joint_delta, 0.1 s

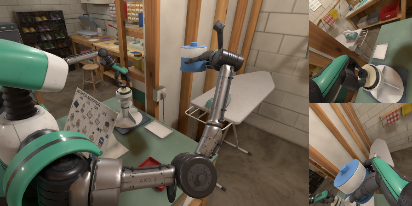R joints 81 39 -31 78 88 -66 58, 625 -152 522, 8 93 -37, 100 -9 -1, 91, tips 15 -11 123, 20 95 126, 3 95 126, -13 93 122, -28 94 107. L joints 106 61 -94 76 111 -64 -30, 588 331 269, 0 1 -100, -75 66 1, 14, tips 14 -28 124, 15 -71 125, 6 -44 63, -10 -42 57, -22 -41 52. Torso joints 293. Base. Camera -11 -541 738, 61 61 -50, 71 -71 0

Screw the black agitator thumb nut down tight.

R497502501503501501501485t502535504i500480501m501488499r500496500l500501500 L472414524327632354182486t501487496i503517496m500500500r500500500l501501500 T501 B500500500
